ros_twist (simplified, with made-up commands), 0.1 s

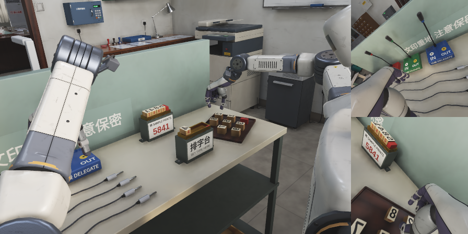R 557 -600 851, 0 1 -100, 100 -5 0, 27, tips 15 18 124, 15 76 125, 6 43 74, -10 40 66, -22 39 60. L 619 126 1012, 0 0 -100, -100 0 0, 96, tips 15 12 123, 21 -106 124, 4 -106 125, -13 -107 122, -28 -104 102. Camera 137 462 1295, 47 -79 -40, -87 -49 -5

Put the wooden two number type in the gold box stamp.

right_twist: {linear: {x: 0.008, y: -0.127, z: -0.074}, angular: {x: -0.07, y: 0.01, z: 0.11}}
right_gripper: {position: 0.027}
right_thumb: {thumb_x: 0.000, thumb_y: 0.000, thumb_z: 0.000}
right_index: {index_x: 0.000, index_y: 0.000, index_z: 0.000}
right_middle: {middle_x: 0.000, middle_y: 0.000, middle_z: 0.000}
right_ring: {ring_x: 0.000, ring_y: 0.000, ring_z: 0.000}
right_little: {little_x: 0.000, little_y: 0.000, little_z: 0.000}
left_twist: {linear: {x: 0.000, y: 0.000, z: 0.000}, angular: {x: 0.00, y: 0.00, z: 0.00}}
left_gripper: {position: 0.096}
left_thumb: {thumb_x: 0.000, thumb_y: 0.000, thumb_z: 0.000}
left_index: {index_x: 0.000, index_y: 0.000, index_z: 0.000}
left_middle: {middle_x: 0.000, middle_y: 0.000, middle_z: 0.000}
left_ring: {ring_x: 0.000, ring_y: 0.000, ring_z: 0.000}
left_little: {little_x: 0.000, little_y: 0.000, little_z: 0.000}
